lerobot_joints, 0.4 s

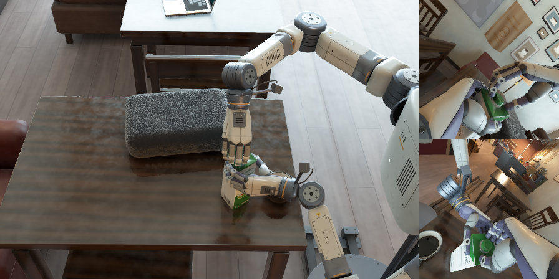R joints 94 50 -89 100 117 -65 -44, 508 -140 240, 0 -1 -100, 2 100 -1, 39, tips 14 20 124, 21 74 125, 4 74 125, -13 74 121, -28 76 109. L joints 27 11 -65 112 -38 -55 147, 508 -139 204, 48 -87 -9, -88 -48 0, 60, tips 16 -10 125, 21 -85 126, 3 -84 124, -13 -84 122, -27 -83 109. Torso joints 653. Camera 625 701 1209, -2 -68 -74, -100 1 2
{"right_j1.pos": 93.7, "right_j2.pos": 50.5, "right_j3.pos": -89.4, "right_j4.pos": 100.4, "right_j5.pos": 117.3, "right_j6.pos": -65.3, "right_j7.pos": -43.6, "right_grip.pos": 40, "right_thumb_x.pos": 14.5, "right_thumb_y.pos": 20.1, "right_thumb_z.pos": 124.2, "right_index_x.pos": 20.9, "right_index_y.pos": 74.0, "right_index_z.pos": 124.9, "right_middle_x.pos": 4.1, "right_middle_y.pos": 73.6, "right_middle_z.pos": 125.0, "right_ring_x.pos": -12.6, "right_ring_y.pos": 73.7, "right_ring_z.pos": 121.2, "right_little_x.pos": -27.8, "right_little_y.pos": 76.1, "right_little_z.pos": 109.2, "left_j1.pos": 26.9, "left_j2.pos": 11.0, "left_j3.pos": -65.1, "left_j4.pos": 112.2, "left_j5.pos": -37.5, "left_j6.pos": -55.4, "left_j7.pos": 147.5, "left_grip.pos": 62, "left_thumb_x.pos": 15.5, "left_thumb_y.pos": -9.9, "left_thumb_z.pos": 124.9, "left_index_x.pos": 21.0, "left_index_y.pos": -85.1, "left_index_z.pos": 126.3, "left_middle_x.pos": 3.5, "left_middle_y.pos": -84.3, "left_middle_z.pos": 124.2, "left_ring_x.pos": -12.8, "left_ring_y.pos": -84.1, "left_ring_z.pos": 121.6, "left_little_x.pos": -27.3, "left_little_y.pos": -82.6, "left_little_z.pos": 109.2, "t1.pos": 652.6}

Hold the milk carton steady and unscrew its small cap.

{"right_j1.pos": 102.9, "right_j2.pos": 55.4, "right_j3.pos": -99.2, "right_j4.pos": 116.4, "right_j5.pos": 87.9, "right_j6.pos": -52.5, "right_j7.pos": 15.7, "right_grip.pos": 40, "right_thumb_x.pos": 14.4, "right_thumb_y.pos": 20.5, "right_thumb_z.pos": 124.2, "right_index_x.pos": 20.9, "right_index_y.pos": 74.7, "right_index_z.pos": 124.9, "right_middle_x.pos": 4.2, "right_middle_y.pos": 73.9, "right_middle_z.pos": 124.8, "right_ring_x.pos": -12.6, "right_ring_y.pos": 73.7, "right_ring_z.pos": 121.2, "right_little_x.pos": -27.8, "right_little_y.pos": 76.1, "right_little_z.pos": 109.3, "left_j1.pos": 27.1, "left_j2.pos": 11.0, "left_j3.pos": -65.0, "left_j4.pos": 112.6, "left_j5.pos": -37.1, "left_j6.pos": -55.8, "left_j7.pos": 147.1, "left_grip.pos": 47, "left_thumb_x.pos": 13.5, "left_thumb_y.pos": -39.9, "left_thumb_z.pos": 119.9, "left_index_x.pos": 21.6, "left_index_y.pos": -73.1, "left_index_z.pos": 125.9, "left_middle_x.pos": 4.2, "left_middle_y.pos": -71.5, "left_middle_z.pos": 121.5, "left_ring_x.pos": -12.3, "left_ring_y.pos": -79.4, "left_ring_z.pos": 120.6, "left_little_x.pos": -26.3, "left_little_y.pos": -82.6, "left_little_z.pos": 109.2, "t1.pos": 650.0}
